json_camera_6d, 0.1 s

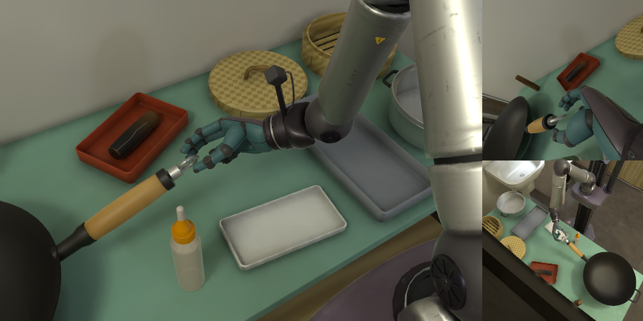R -79 -4 776, -81 58 -8, -38 -42 83, 44, tips 15 17 124, 24 76 125, 6 76 125, -10 40 66, -21 39 59. Base. Camera 1620, 1 -67 -74
{"arm": {"position": [-0.079, -0.004, 0.776], "rotation": [-0.449, -0.700, -0.555, -0.375, -0.416, 0.828], "gripper": 0.044, "thumb": [0.015, 0.017, 0.124], "index": [0.024, 0.076, 0.125], "middle": [0.006, 0.076, 0.125], "ring": [-0.010, 0.040, 0.066], "little": [-0.021, 0.039, 0.059]}, "base": [0.000, 0.000, 0.000]}

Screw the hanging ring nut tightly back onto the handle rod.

{"arm": {"position": [-0.078, -0.006, 0.778], "rotation": [-0.186, -0.374, -0.908, -0.551, -0.726, 0.412], "gripper": 0.037, "thumb": [0.015, 0.021, 0.124], "index": [0.024, 0.071, 0.125], "middle": [0.006, 0.072, 0.125], "ring": [-0.010, 0.040, 0.066], "little": [-0.021, 0.039, 0.059]}, "base": [0.000, 0.000, 0.000]}
